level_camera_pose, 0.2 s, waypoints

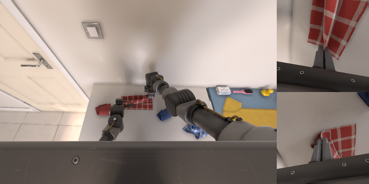R 90 829 438, 1 99 -12, 3 -12 -99, 2. L -126 830 378, -2 79 61, 3 61 -79, 2. Base. Head 0 60. Camera 1619, 0 87 50, 100 0 0
R522707359501599488503488401002 L469708345498579561503561421002 B500500500 E500500

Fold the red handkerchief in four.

R523708357500600493502493400000 L469708342498579561502562421005
